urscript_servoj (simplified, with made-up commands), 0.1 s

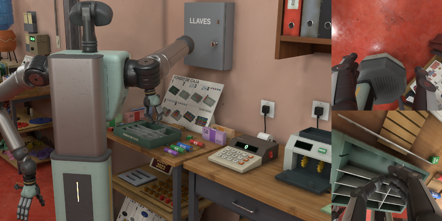R joints 108 25 -122 101 -72 10 -97, 517 -185 886, -3 -16 -99, -18 -97 16, 7, tips 0 -13 145, 23 11 147, 0 11 147, -23 11 146. L joints 33 63 -121 99 -5 -32 -88, 134 371 508, 0 0 -100, 97 -25 0, 126, tips 0 76 145, 23 -74 147, 0 -74 147, -23 -74 147. Torso joints 711. Base. Camera -1549 -560 1518, 95 14 -26, 15 -99 0
right: servoj([1.8820, 0.4366, -2.1305, 1.7554, -1.2650, 0.1832, -1.6987])
right: rq_move(242)
right: set_thumb([0.000, -0.013, 0.145])
right: set_index([0.023, 0.011, 0.147])
right: set_middle([0.000, 0.011, 0.147])
right: set_ring([-0.023, 0.011, 0.146])
left: servoj([0.5701, 1.0922, -2.1193, 1.7280, -0.0815, -0.5593, -1.5402])
left: rq_move(0)
left: set_thumb([0.000, 0.076, 0.145])
left: set_index([0.023, -0.074, 0.147])
left: set_middle([0.000, -0.074, 0.147])
left: set_ring([-0.023, -0.074, 0.147])
set_torso([0.711])
set_base([0.000, 0.000, 0.0000])

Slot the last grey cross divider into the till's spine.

right: servoj([1.8650, 0.4525, -2.1179, 1.6618, -1.2791, 0.2488, -1.3656])
right: rq_move(243)
right: set_thumb([0.000, -0.012, 0.144])
right: set_ring([-0.023, 0.011, 0.147])
left: servoj([0.5695, 1.0912, -2.1194, 1.7268, -0.0814, -0.5592, -1.5397])
set_base([0.000, 0.000, 0.0002])
